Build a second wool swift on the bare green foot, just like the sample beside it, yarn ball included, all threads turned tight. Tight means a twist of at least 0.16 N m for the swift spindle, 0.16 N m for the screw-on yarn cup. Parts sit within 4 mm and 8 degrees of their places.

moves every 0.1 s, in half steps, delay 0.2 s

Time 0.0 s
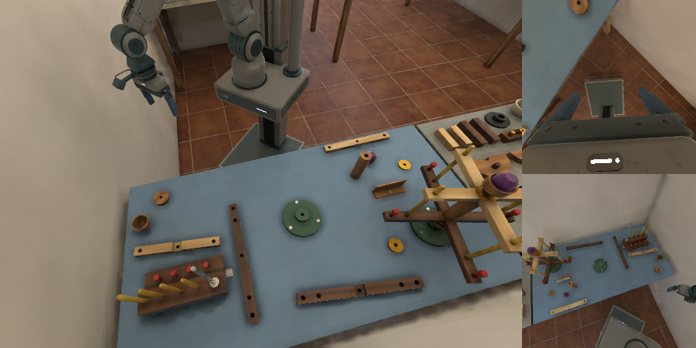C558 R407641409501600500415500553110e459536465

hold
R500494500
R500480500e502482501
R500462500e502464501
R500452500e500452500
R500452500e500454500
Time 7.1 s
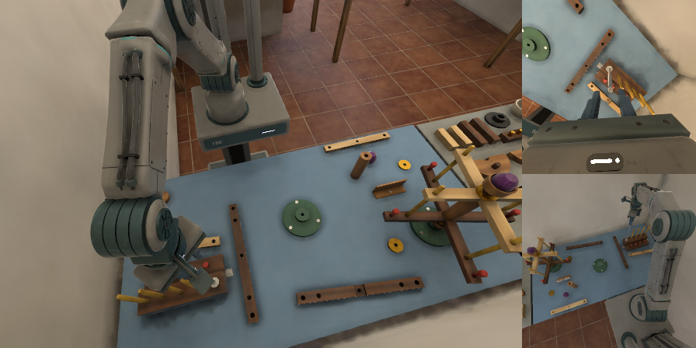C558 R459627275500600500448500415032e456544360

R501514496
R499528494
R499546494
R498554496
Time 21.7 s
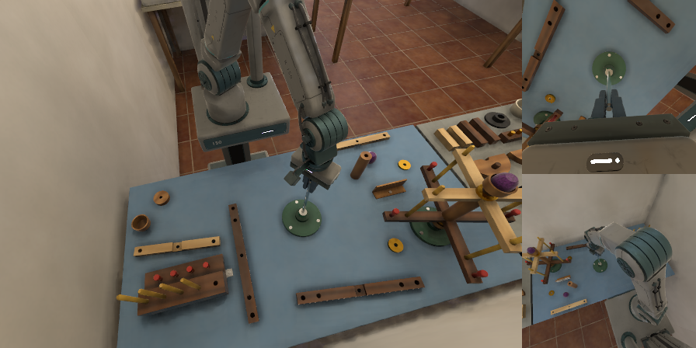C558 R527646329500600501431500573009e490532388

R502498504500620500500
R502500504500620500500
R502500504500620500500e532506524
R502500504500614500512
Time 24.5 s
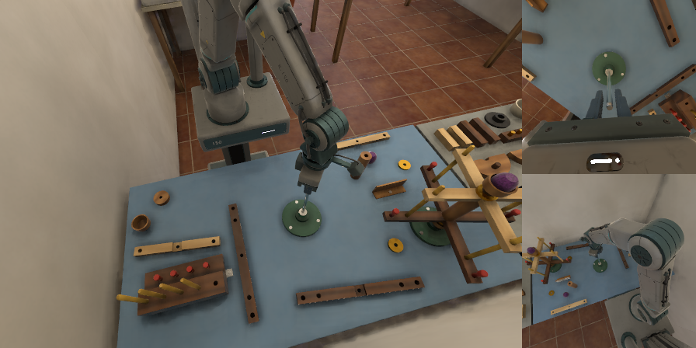C558 R527646330500600500468500405021e482532382

R500500500500380500500
R498500499500388500500
R500500500499426502500
hold
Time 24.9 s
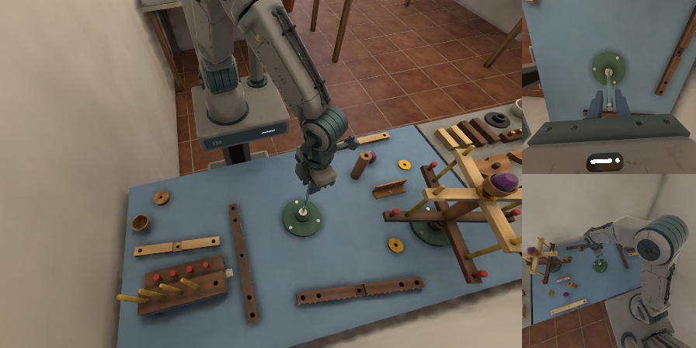C558 R527646330500600500556500417021e476533378

hold
hold
hold
R500500500500500500478
hold
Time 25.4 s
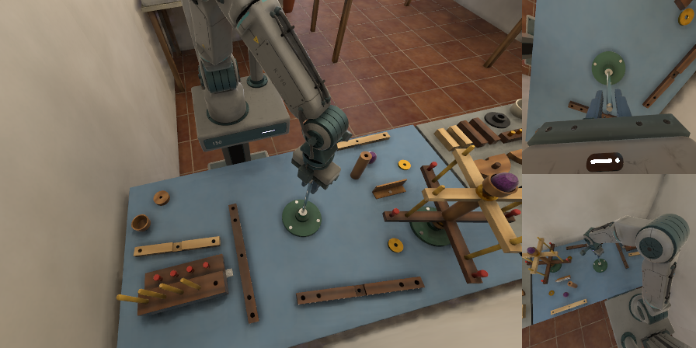C558 R527646330500600499567500426021e476533378

hold
hold
R497500501501526498500
R499500502501570498500
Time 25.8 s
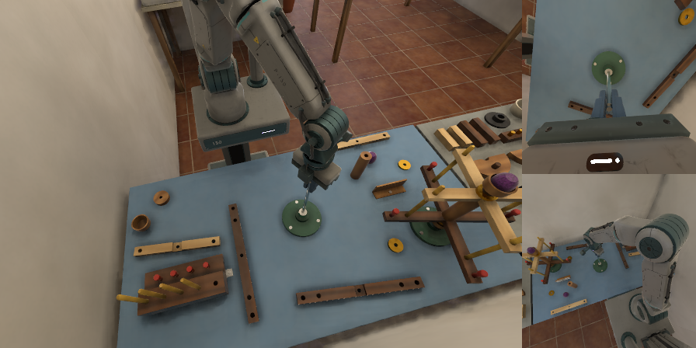C558 R527646330500600500567500426009e476533377

R499500502499604497500
R499500502499618497500
R499500502499622497500
R499500502499622497500
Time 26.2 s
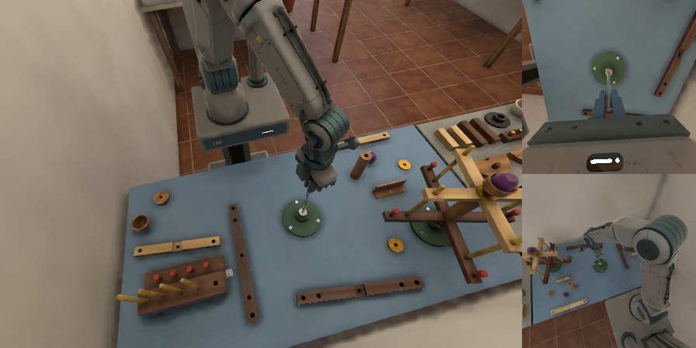C558 R527646329500600500523500403009e479532380

R498500503498622499500
R498500503498620499500
R498500503498620499500
R499500504498622499500
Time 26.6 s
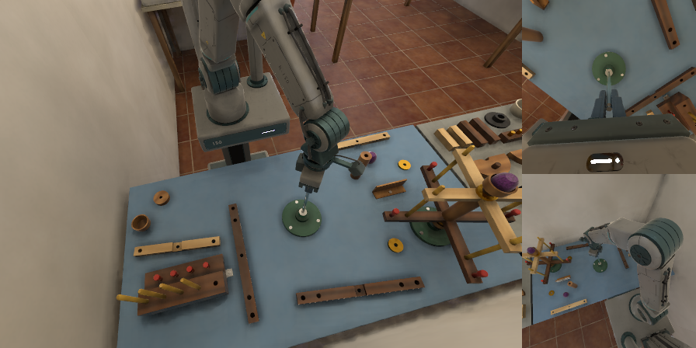C558 R527646329500600501443500418009e483532383

R499500504498622499500
R499500504498622499500
R499500504498620499500
R499500504498620499500
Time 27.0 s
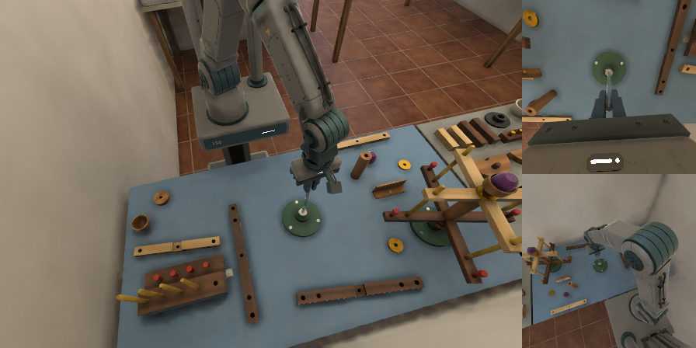C558 R527646329500600501401500487009e487532386

R501500506498622499500
R501500506498622499500
R501500506498622499500
R502500504500620500500
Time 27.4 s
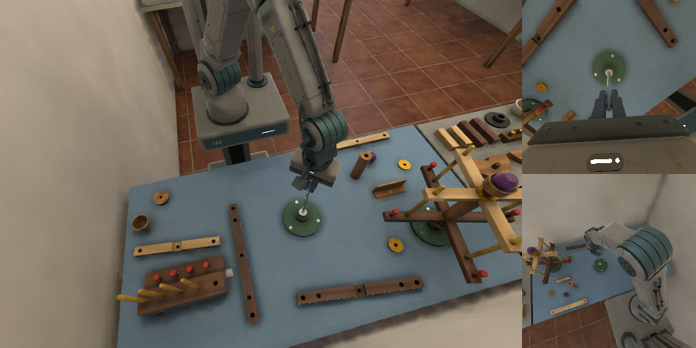C558 R527646329500600500424500565009e492532389

R502500504500620500500
R502500504498622499500
R502500504498622499500
R503500502498622499500
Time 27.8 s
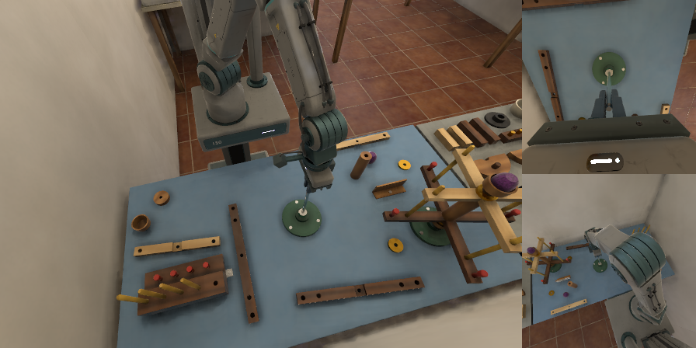C558 R526646329500600500497500600009e496533392

R503500502498596499512
R503500502498552499500
hold
R500500500500502500500
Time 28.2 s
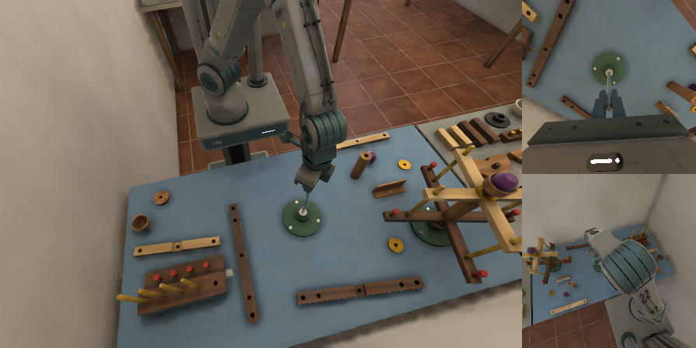C558 R527646330500600500565500576021e500533395

R500500500500474500500
R500500500500430500500
R498500499500396500500
R498498499500382500500
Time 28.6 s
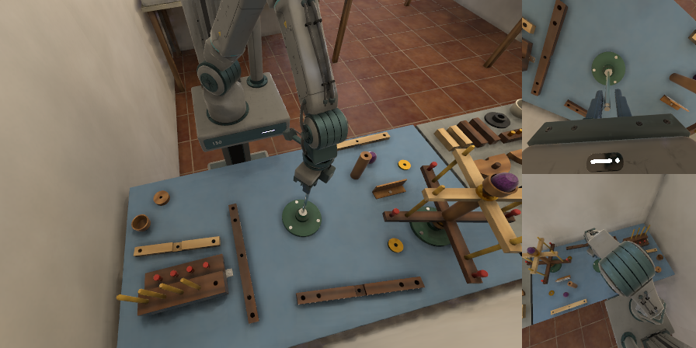C558 R527646330500600500557500582021e499533394

R500498500500380500500
R500500500500380500500
R498500499499380502500
R498500499499380502500
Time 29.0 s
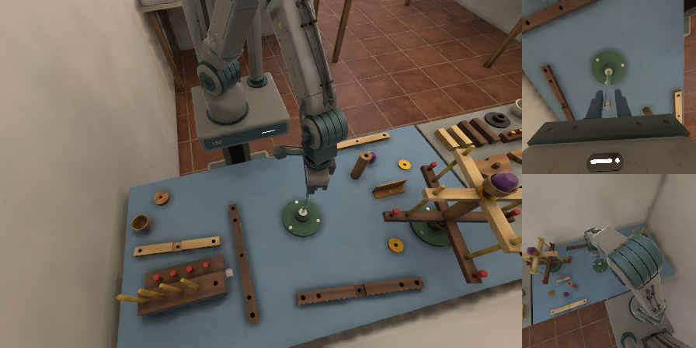C558 R527646330500600500480500598021e494532390

R500500500500380500500
R500500500500382500500
R500500500500382500500
R499500502499380502500
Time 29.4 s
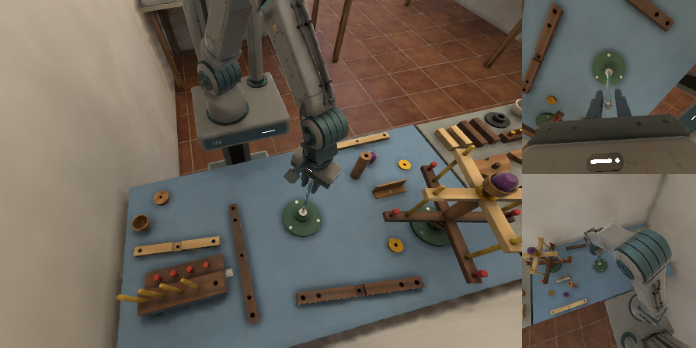C558 R527646330500600500414500551021e489532387

R498500499501380503500
R498500499501380503500
R500500500502380501500
R500500500500380500500
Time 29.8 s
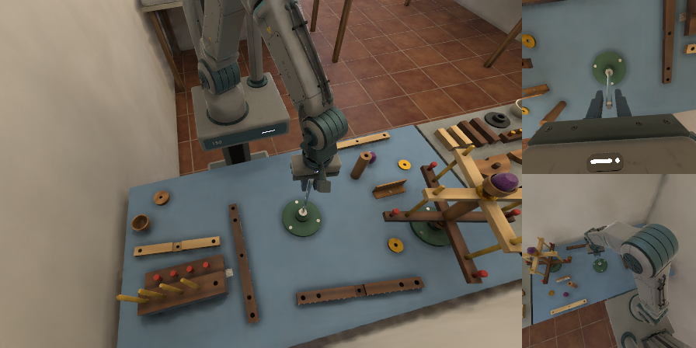C558 R527646330500600500402500480021e486532385

R500500500500382500500
R500500500500382500500
R500500500499380502500
R498500499499380502500
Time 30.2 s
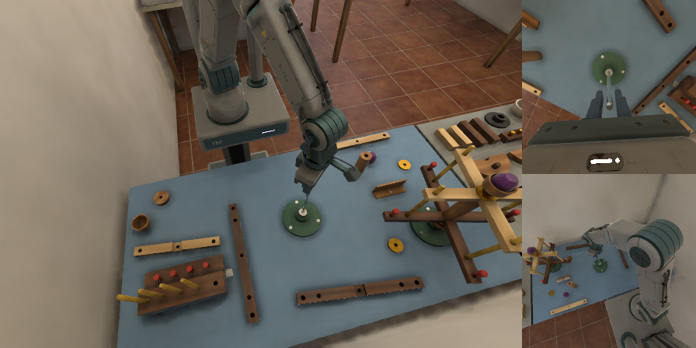C558 R527646330500600500458500409021e481532381

R500500500501380503500
R500500500502380501500
R500500500500406500500
R497500501500450500500
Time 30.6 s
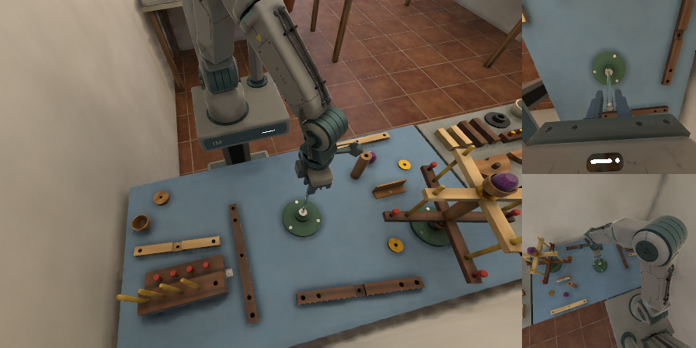C558 R527646330500600500539500408021e477533378

hold
hold
hold
R500500500500500500478
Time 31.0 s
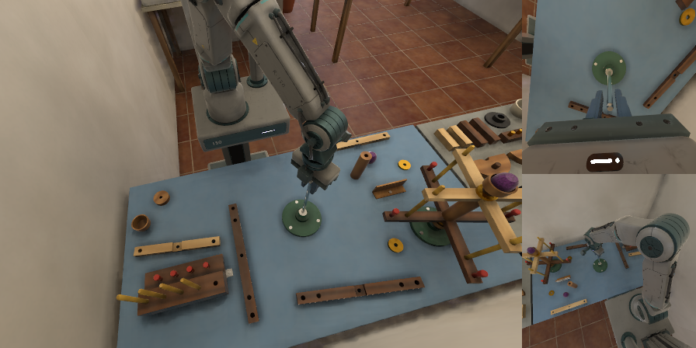C558 R527646330500600500567500426021e475533377

hold
R499500502
hold
R499500502500508500500
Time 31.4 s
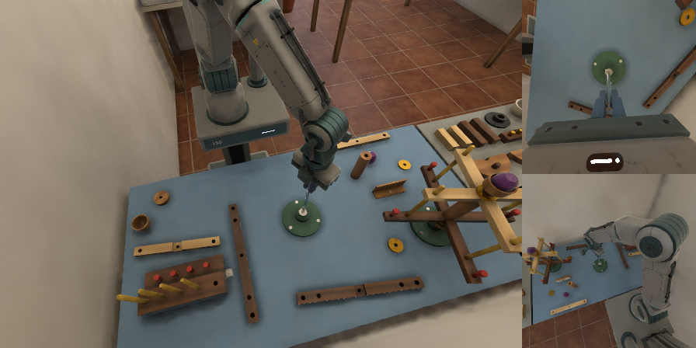C558 R527646329500600500567500426009e475533377

R499500502500548500500
R499500502498590499500
R499500502499614497500
R499500502499620497500
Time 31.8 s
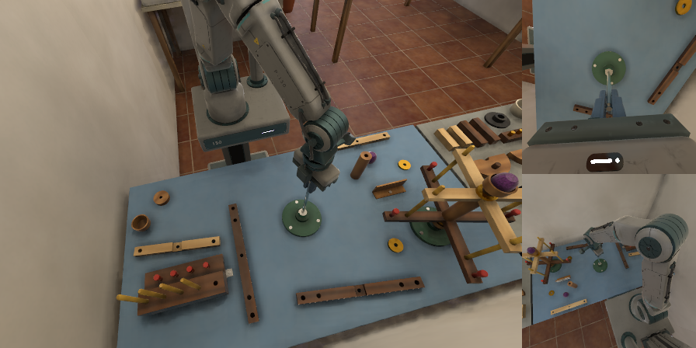C558 R527646329500600500551500414009e476533377

R499500502499622497500
R499500502498622499500
R499500502498622499500
R501500503498622499500
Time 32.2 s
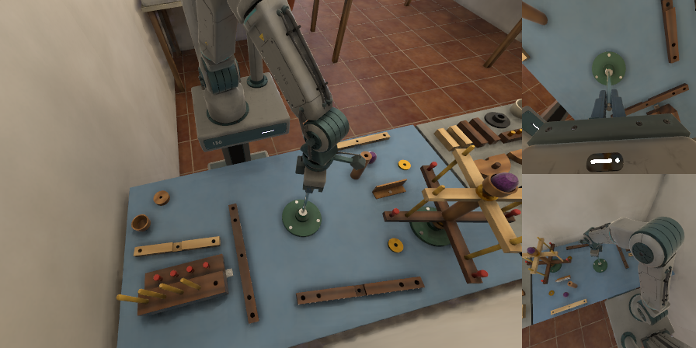C558 R527646329500600501461500408009e482532381

R501500503498622499500
R501500503498620499500
R501500503498620499500
R501500503498622499500
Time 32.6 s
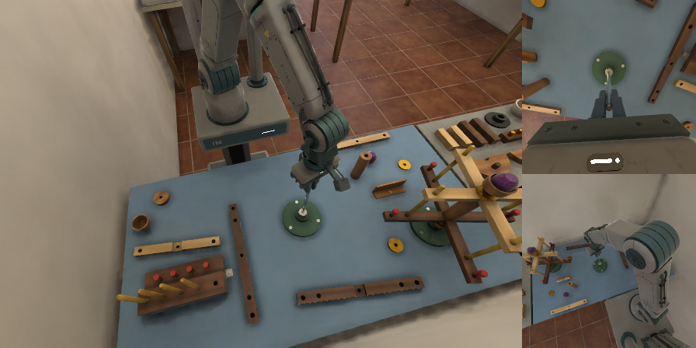C558 R527646329500600501406500467009e486532384

R501500503498622499500
R501500503498622499500
R501500503498620499500
R502500504498620499500
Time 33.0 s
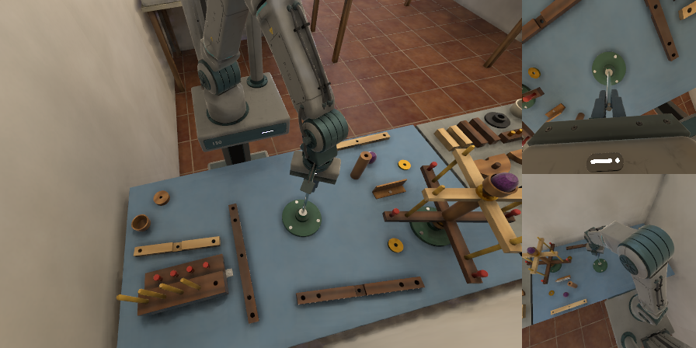C558 R527646329500600501412500548009e490532387

R502500504498622499500
R502500504500622500500
R502500504500622500500
R502500504500620500500
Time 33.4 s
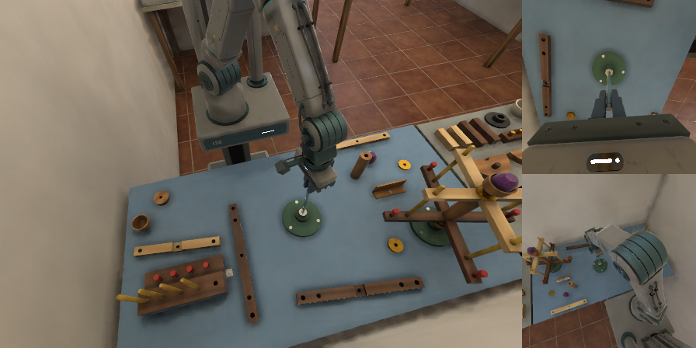C558 R527646329500600500467500594009e493532389

R502500504500620500500
R502500504500614500512
R502500504500576500500
hold
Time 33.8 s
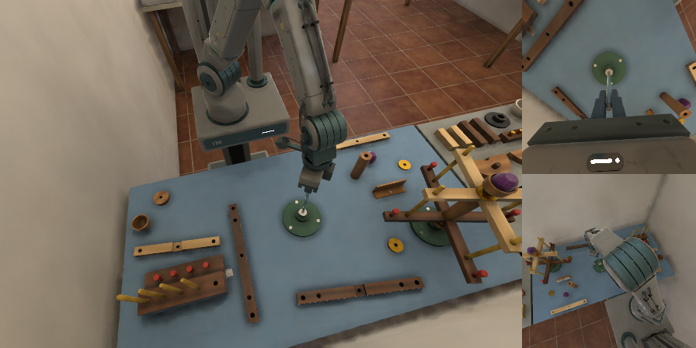C558 R527646329500600500555500583015e499533394

R498500499500506500500
R498500499500494500500
R500500500500454500500
R500500500500410500500
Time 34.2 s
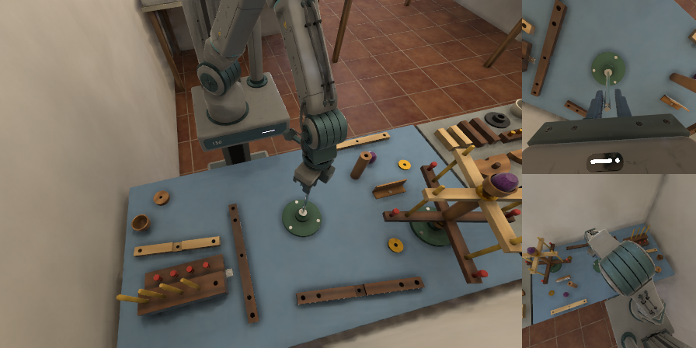C558 R527646330500600500566500575021e500534394

R498498499498386499500
R498498499498380499500
R500500500499380502500
R501500498499380502500
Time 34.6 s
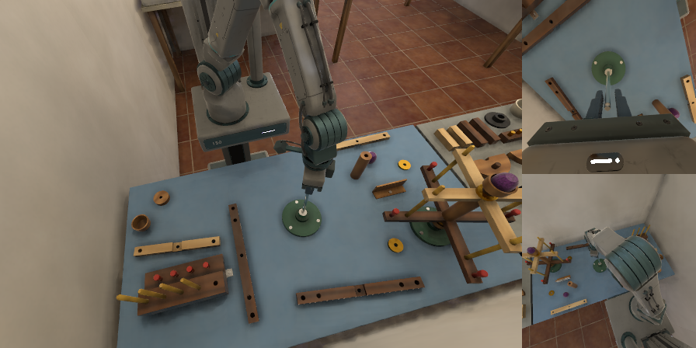C558 R527646330500600500512500599021e497533392

R501500498500380500500
R498498499500380500500
R499500502500382500500
R500500500499382502500
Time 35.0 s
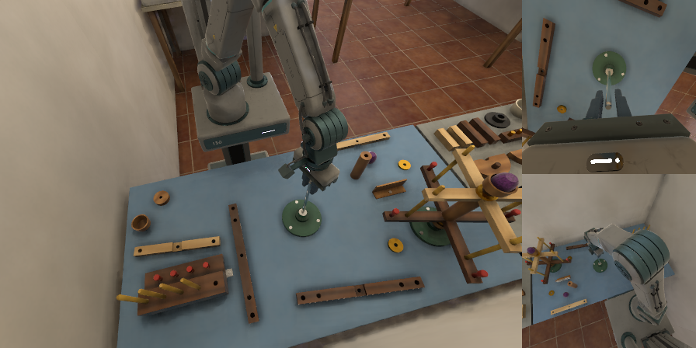C558 R527646330500600500426500567021e491532388

R500500500499380502500
R498500499501380503500
R500500500502380501500
R500500500502380501500
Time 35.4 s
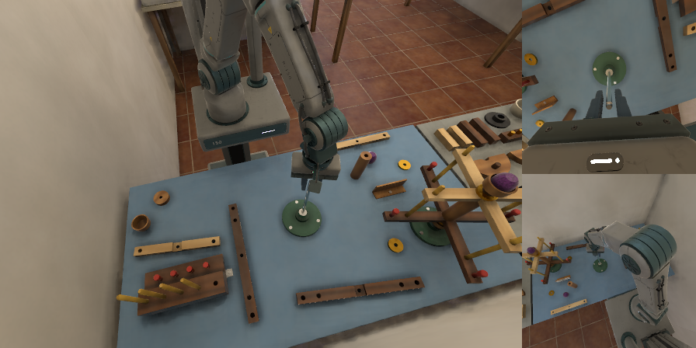C558 R527646330500600500400500491021e487532385

R500500500500380500500
R500500500499380502500
R500500500499380502500
R498500499500382500500
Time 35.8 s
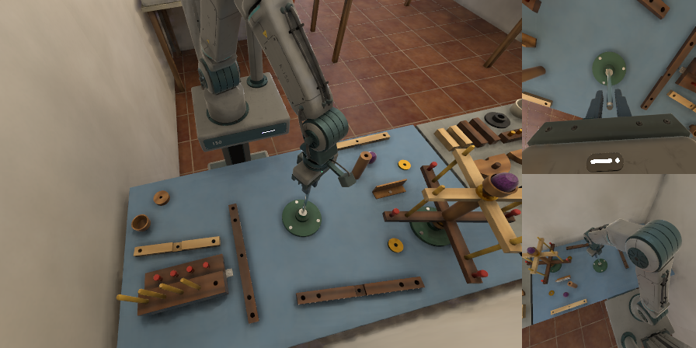C558 R527646330500600500432500426021e484532383

R498500499500382500500
R497500501500380500500
R500500500499380502500
R500500500499388502500
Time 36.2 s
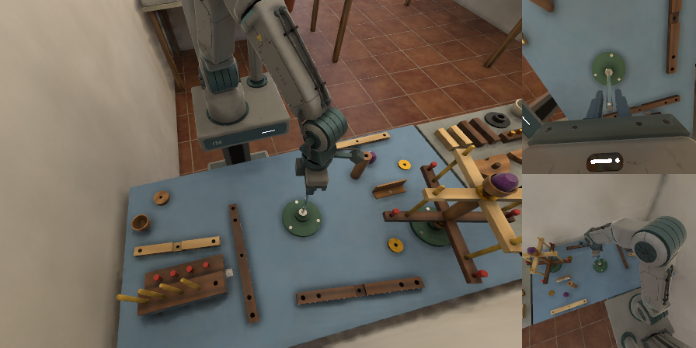C558 R527646330500600500519500402021e478532379

R500500500499428502500
R500500500500470500500
hold
hold
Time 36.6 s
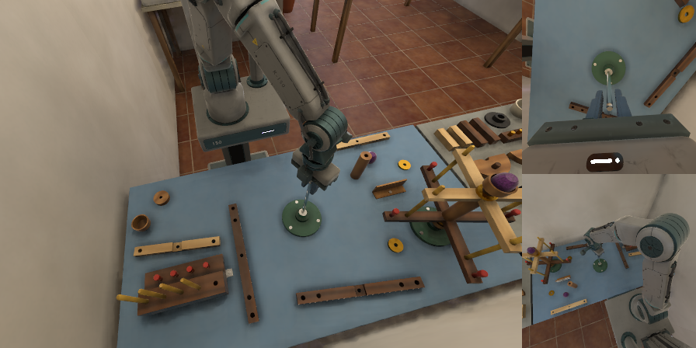C558 R527646330500600500567500426021e475533377

hold
R500500500500500500478
hold
hold
hold
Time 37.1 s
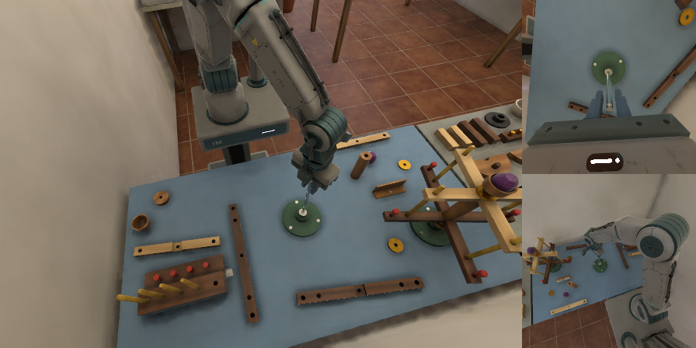C558 R527646330500600500567500426010e475533376

R499500502500526500500
R499500502500570500500
R499500502500604500500
R499500502499618497500
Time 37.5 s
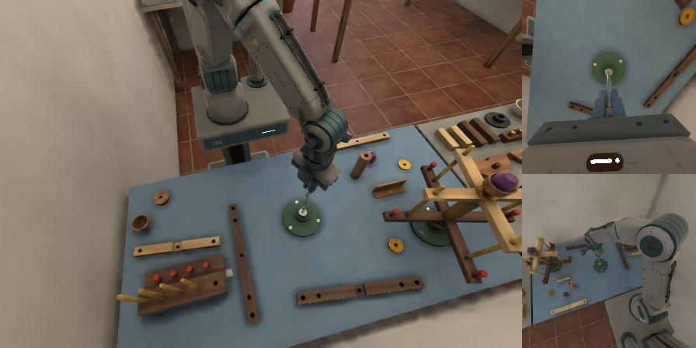C558 R527646330500600500563500422009e475533377

R499500502499620497500
R499500502499622497500
R499500502498622499500
R499500502498622499500
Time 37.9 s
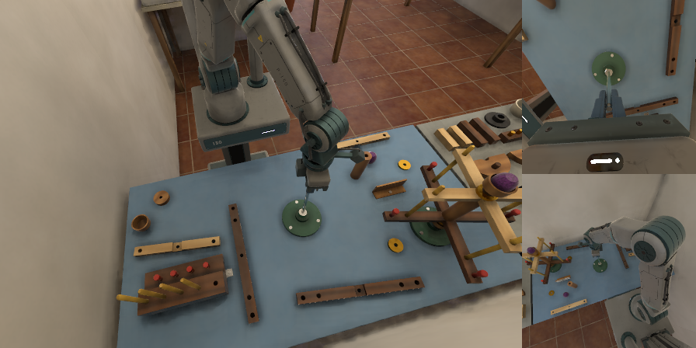C558 R527646329500600500481500402009e481532381

R499500504498620499500
R499500504498620499500
R499500504498620499500
R499500504498622499500
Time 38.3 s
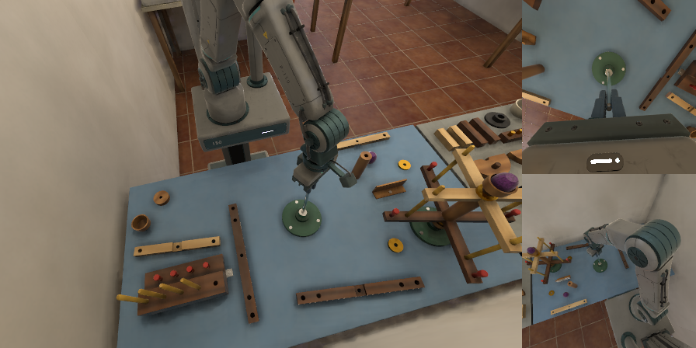C558 R527646329500600501415500448009e485532384

R499500504498622499500
R499500504498620499500
R501500506498620499500
R502500504498620499500
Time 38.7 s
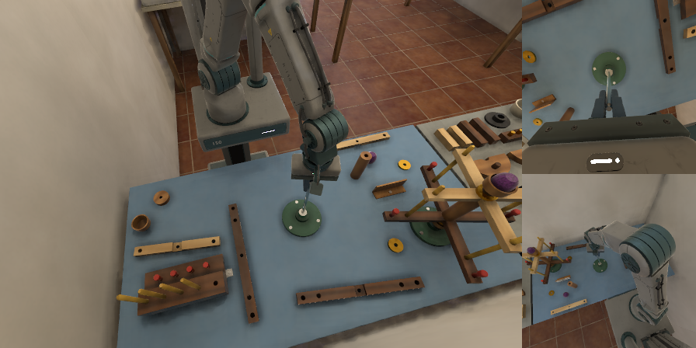C558 R527647329500600501404500529009e489532387

R502500504498620499500
R502500504500620500500
R502500504500622500500
R502500504498622499500
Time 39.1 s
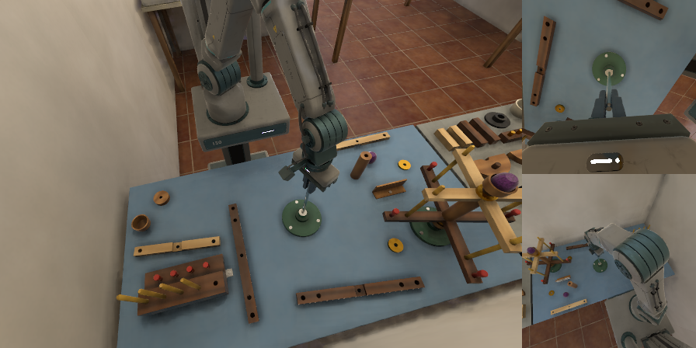C558 R527647329500600500457500590009e494532390

R502500504498620499500
R502500504499620497500
R502500504499596497513
R503500502500552500500
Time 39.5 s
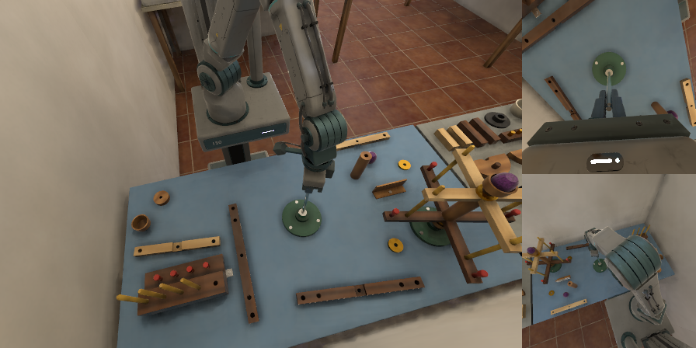C558 R527647329500600500528500596009e497533392

hold
hold
R500500500498476499500
R499500502498436499500
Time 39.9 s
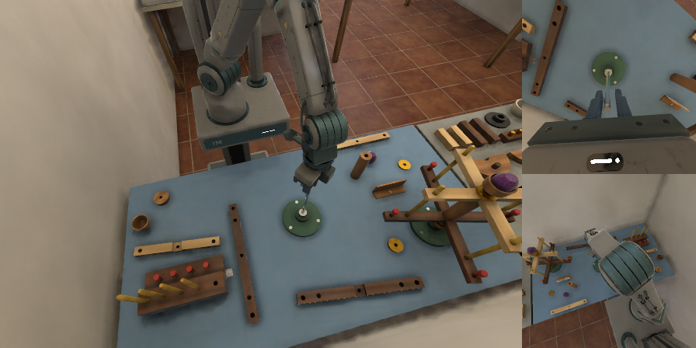C558 R527647330499600500566500575022e500534394

R497500501500404500500
R498500499500390500500
R501498498500388500500
R500498500500388500500
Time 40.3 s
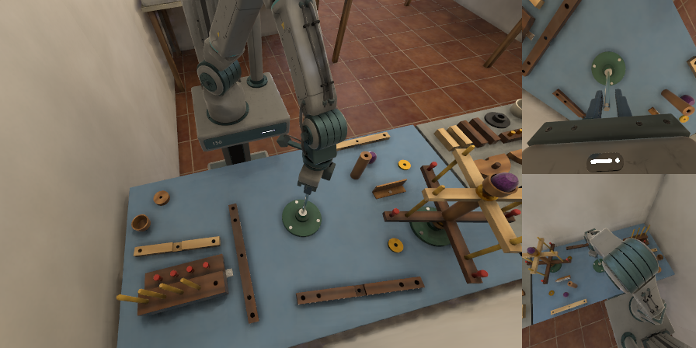C558 R527647330500600500525500597022e496533392

R500500500500390500500
R500500500499390502500
R500500500499390502500
R500500500500388500500
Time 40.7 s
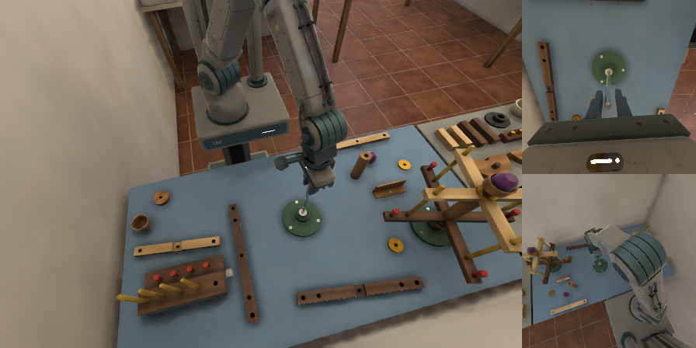C558 R527647330500600500450500587022e492532389

R498500499500390500500
R498500499500390500500
R500498500499390502500
R500500500501388503500
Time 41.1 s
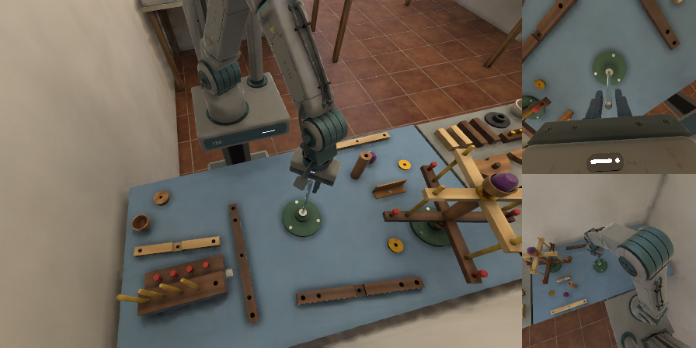C558 R527647330500600500404500527022e488532386

R500500500501388503500
R500500500502390501500
R500500500500390500500
R498500499500390500500
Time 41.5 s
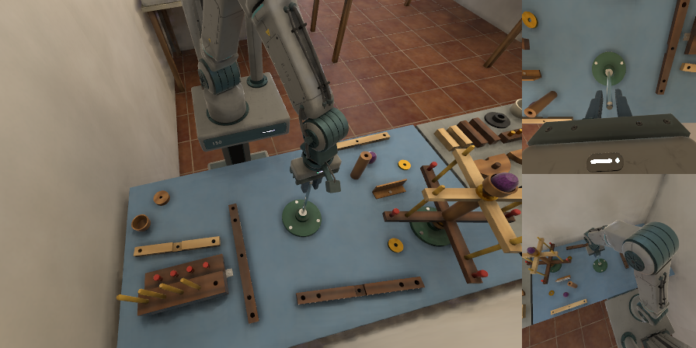C558 R527647330500600500413500451022e484532383

R498500499500388500500
R500500500499388502500
R500500500499412502500
R499500502500454500500
